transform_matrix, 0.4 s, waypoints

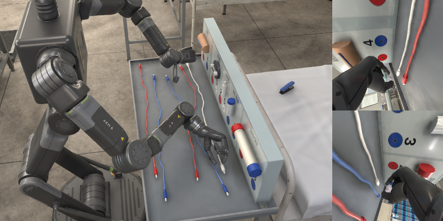R 517 -270 46, 4 -81 -59, 100 1 6, 10, tips 15 29 125, 15 64 125, 6 44 74, -10 40 66, -22 39 60. L 515 388 47, 1 81 -58, -100 -2 -5, 10, tips 15 -29 125, 15 -64 125, 6 -44 75, -10 -40 66, -22 -39 59. Base. Camera 221 -1033 1064, 9 72 -69, 99 -14 -1
right matrix: 0.039 0.998 0.041 0.517 0.587 0.010 -0.809 -0.270 -0.808 0.055 -0.586 0.046; gripper: 0.010; thumb: 0.015 0.029 0.125; index: 0.015 0.064 0.125; middle: 0.006 0.044 0.074; ring: -0.010 0.040 0.066; little: -0.022 0.039 0.060
left matrix: 0.054 -0.998 0.012 0.515 -0.584 -0.022 0.812 0.388 -0.810 -0.051 -0.584 0.047; gripper: 0.010; thumb: 0.015 -0.029 0.125; index: 0.015 -0.064 0.125; middle: 0.006 -0.044 0.075; ring: -0.010 -0.040 0.066; little: -0.022 -0.039 0.059
base: 0.000 0.000 0.000

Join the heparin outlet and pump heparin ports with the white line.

right matrix: 0.043 0.999 0.033 0.532 0.587 0.001 -0.810 -0.269 -0.809 0.054 -0.586 0.018; index: 0.015 0.065 0.125; middle: 0.006 0.044 0.073; little: -0.021 0.039 0.059
left matrix: 0.053 -0.999 0.012 0.527 -0.584 -0.021 0.811 0.390 -0.810 -0.050 -0.584 0.019; gripper: 0.011; index: 0.015 -0.065 0.126; middle: 0.006 -0.043 0.074; little: -0.021 -0.039 0.059
